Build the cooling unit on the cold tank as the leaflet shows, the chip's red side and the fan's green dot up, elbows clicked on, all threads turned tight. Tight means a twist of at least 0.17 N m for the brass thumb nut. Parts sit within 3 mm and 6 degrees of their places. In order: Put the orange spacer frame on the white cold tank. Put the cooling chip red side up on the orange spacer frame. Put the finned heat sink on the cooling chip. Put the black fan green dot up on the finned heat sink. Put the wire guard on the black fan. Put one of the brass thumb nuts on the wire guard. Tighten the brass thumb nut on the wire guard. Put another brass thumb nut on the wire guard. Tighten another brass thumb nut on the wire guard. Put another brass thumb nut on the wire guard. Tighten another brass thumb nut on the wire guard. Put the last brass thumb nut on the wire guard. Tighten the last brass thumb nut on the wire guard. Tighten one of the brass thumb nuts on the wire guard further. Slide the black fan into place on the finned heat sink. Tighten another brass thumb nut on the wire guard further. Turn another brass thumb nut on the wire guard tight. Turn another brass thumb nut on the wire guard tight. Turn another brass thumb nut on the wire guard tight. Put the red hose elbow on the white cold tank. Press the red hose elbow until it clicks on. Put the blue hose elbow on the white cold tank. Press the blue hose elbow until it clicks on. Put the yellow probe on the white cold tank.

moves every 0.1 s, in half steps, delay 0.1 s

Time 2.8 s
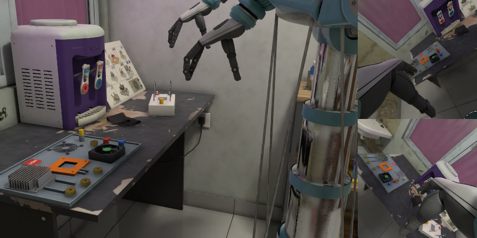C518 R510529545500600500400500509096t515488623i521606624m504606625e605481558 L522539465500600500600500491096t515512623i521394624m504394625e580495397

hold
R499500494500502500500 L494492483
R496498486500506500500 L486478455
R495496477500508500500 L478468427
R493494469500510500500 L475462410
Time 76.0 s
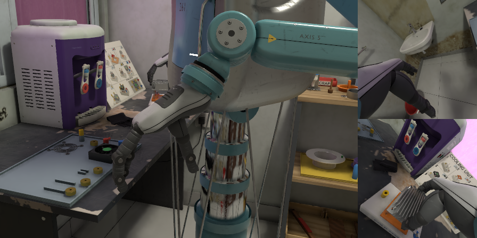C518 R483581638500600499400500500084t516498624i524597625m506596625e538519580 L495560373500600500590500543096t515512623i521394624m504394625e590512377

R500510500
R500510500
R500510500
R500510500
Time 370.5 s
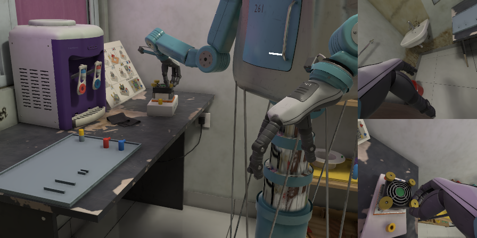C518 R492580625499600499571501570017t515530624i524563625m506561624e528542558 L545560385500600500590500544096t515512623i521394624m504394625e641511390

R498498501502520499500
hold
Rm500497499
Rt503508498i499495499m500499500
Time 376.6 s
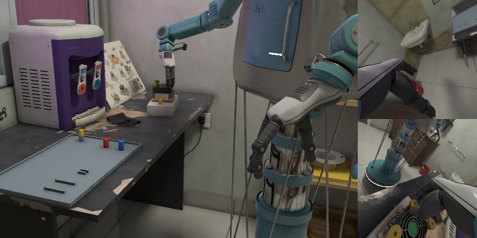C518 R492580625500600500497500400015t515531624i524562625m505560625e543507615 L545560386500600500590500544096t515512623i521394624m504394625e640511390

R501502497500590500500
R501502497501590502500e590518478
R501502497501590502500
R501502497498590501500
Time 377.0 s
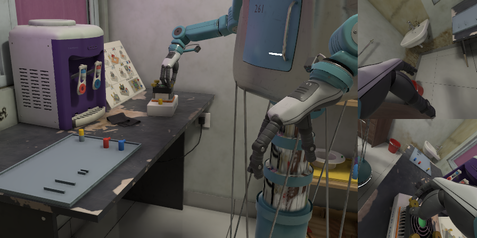C518 R492580625501600501436501423015t514531624i524562625m505561625e562511612 L546560386500600500590500544096t515512623i521394624m504394625e640511390

R501502497498590501500
R501502497500590500500
R501502497501590502500
R498502497499588503500e536540445
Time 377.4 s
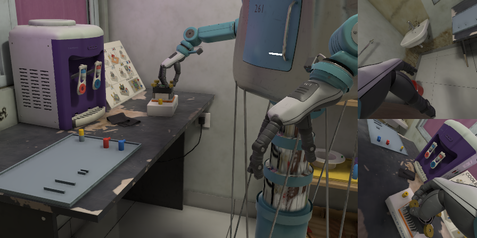C518 R492580625501600500402501478015t512532624i524562625m505561625e577513605 L546560385500600500590500544096t515512623i521394624m504394625e640511390

R498502497499576503500t508527489i497488496
R499502498501560502500
R497502499500534500500t511527489i497487495
hold
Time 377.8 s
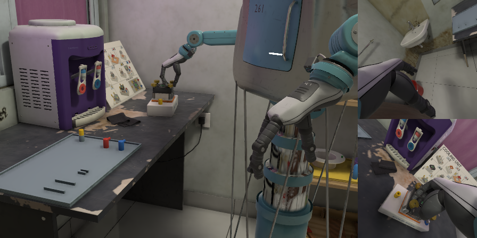C518 R492580625500600500405500532014t509533623i524563625m505561625e582522594 L546560386500600500590500544096t515512623i521394624m504394625e640511390

R498500497500502500500
R498500497t513526489
R498500497500504500500
R495500496500516500500
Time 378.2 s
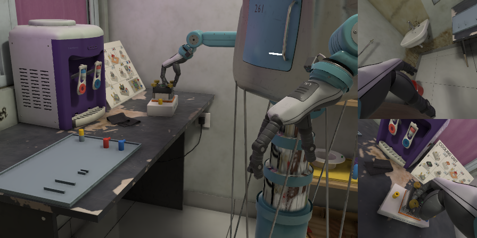C518 R492580625500600500407500537013t510533623i524563625m505560625e582524592 L546560386500600500590500544096t515512623i521394624m504394625e640511390

R494502494500528500500
R494502494500532500500
R494502494500530500500t513527489i497486495
R494502494500518500500
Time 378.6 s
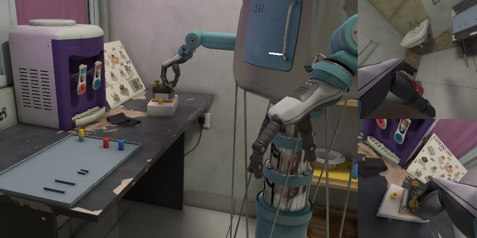C518 R493580625500600500415500552014t511533623i524563625m505560625e580528587 L546560386500600500590500544096t515512623i521394624m504394625e640511390

hold
hold
R493502493498516501500t515527489i497485495
R490502492498530501500
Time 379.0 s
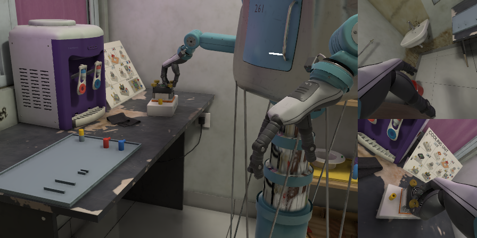C518 R493580625500600500419500559014t511533623i524563625m505560625e579530584 L546560386500600500590500544096t515512623i521394624m504394625e640511390

R490502492500524500500
hold
R496502498500504500500i497482493m501494497
hold
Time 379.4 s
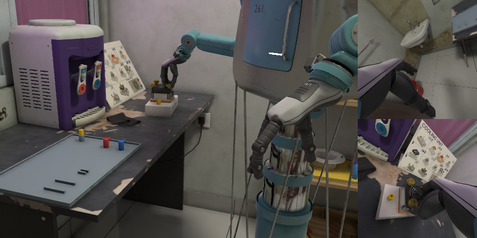C518 R492580625500600500428500570013t516533624i524565625m505556623e576534580 L546560385500600500590500544096t515512623i521394624m504394625e640511390

R495502496
Rt509527489m500496498
Rt506521493i497486496m500497499
R495494496t502507498i499495499m500499500
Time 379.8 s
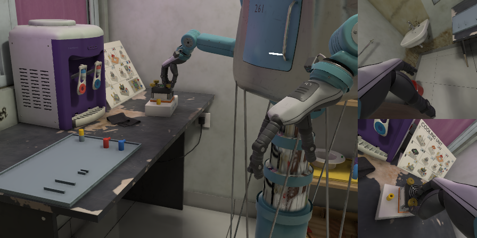C518 R492580625500600500429500570013t517533624i524565625m506556623e576534580 L546560386500600500590500544096t515512623i521394624m504394625e640511390

R495486496t500499500i500501500m500501500
R495482496t500498500
R495476496i500500499m500500499
R496478498
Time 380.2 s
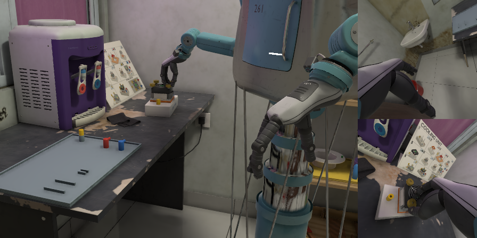C518 R492578625500600500429501571017t516531624i524566626m506558624e576534580 L545560386500600500590500544096t515512623i521394624m504394625e640511390

R497484499
R500492500t500499500i500498500m500503500
Rt499499500m500505501
Rm500505502
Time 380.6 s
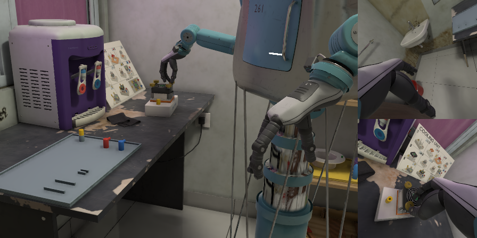C518 R491575624500600500429500570016t516531624i524566625m506558623e576534581 L546560385500600500590500544096t515512623i521394624m504394625e640511390

hold
Rt499496500i500503500m500505501
Rt500494500i500506500m500507500
hold
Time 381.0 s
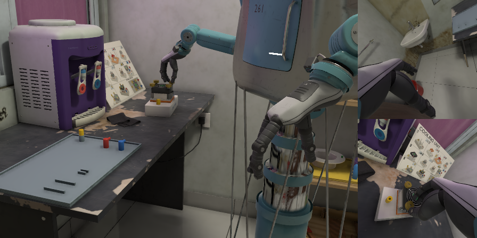C518 R491575624500600500429500570021t515528624i524565625m506565625e576534581 L546560385500600500590500544096t515512623i521394624m504394625e640511390

Rm500504500
hold
hold
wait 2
R496510500
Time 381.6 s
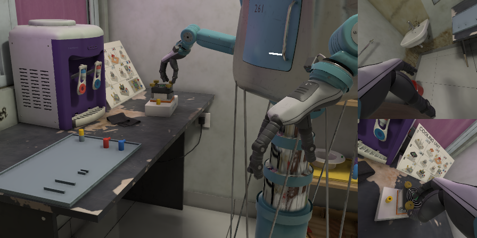C518 R491575624500600500429500570030t515524624i524570625m506570625e576534581 L546560385500600500590500544096t515512623i521394624m504394625e640511390

R493520500
R496524500
R498518501
R500510500
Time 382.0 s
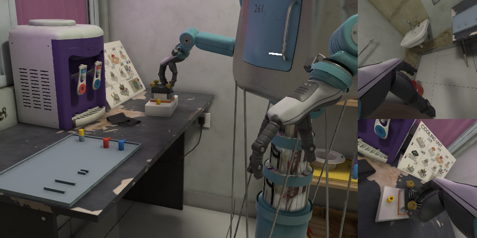C518 R491579624500600500429500570031t515524624i524570625m506570625e575535580 L545560385500600500590500544096t515512623i521394624m504394625e640511390

hold
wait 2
Rt500504500i499495500m500495500
R499500498t500509500i499490500m500490500
Rt500504500i499499500m500498500
